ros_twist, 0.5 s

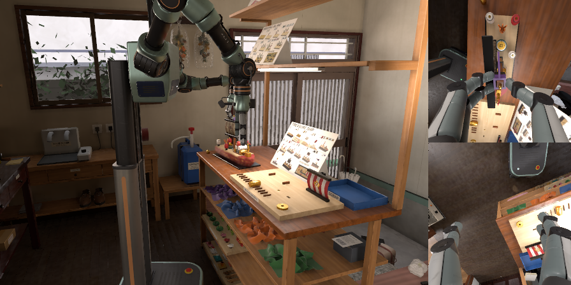R 411 -361 363, 0 0 -100, 0 100 0, 126, tips 0 -75 146, 12 74 147, -12 74 147. L 427 531 296, 0 0 -100, 89 46 0, 16, tips 0 17 145, 12 -16 146, -12 -15 147. Base. Camera 335 -1398 593, -2 97 -24, 100 2 -1

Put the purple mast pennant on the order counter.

right_twist: {linear: {x: 0.000, y: 0.000, z: 0.000}, angular: {x: 0.00, y: 0.00, z: 0.00}}
right_gripper: {position: 0.126}
right_thumb: {thumb_x: 0.000, thumb_y: 0.000, thumb_z: 0.000}
right_index: {index_x: 0.000, index_y: 0.000, index_z: 0.000}
right_middle: {middle_x: 0.000, middle_y: 0.000, middle_z: 0.000}
left_twist: {linear: {x: 0.000, y: -0.014, z: 0.080}, angular: {x: 0.00, y: 0.00, z: 0.00}}
left_gripper: {position: 0.002}
left_thumb: {thumb_x: 0.000, thumb_y: 0.000, thumb_z: 0.000}
left_index: {index_x: 0.000, index_y: 0.000, index_z: 0.000}
left_middle: {middle_x: 0.000, middle_y: 0.000, middle_z: 0.000}
cmd_vel: {linear: {x: 0.000, y: 0.000}, angular: {z: 0.000}}
